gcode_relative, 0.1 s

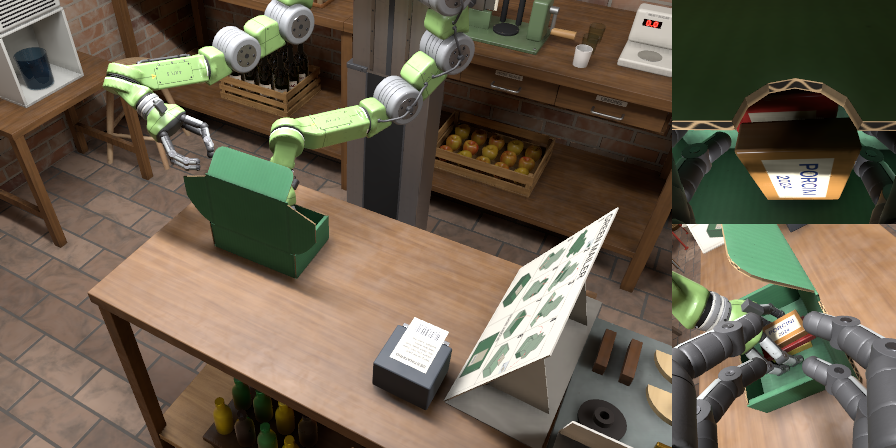R 576 -142 236, 3 86 -50, 93 -21 -31, 27, tips 18 -21 146, 18 21 146, -18 21 147, -18 -21 146. L 537 -1 24, 40 -1 -92, -1 100 -1, 82, tips 18 50 146, 18 -48 146, -18 -48 146, -18 48 147. Base. Camera 1394 730 1071, -63 -39 -67, -53 85 -1

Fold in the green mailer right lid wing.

T1 G91 G1 X4.0 Y-9.9 Z-7.5 A-0.8 B-7.4 C5.2 S19.6
T2 G91 G1 X0.0 Y0.0 Z0.0 A0.0 B0.0 C0.0 S81.9
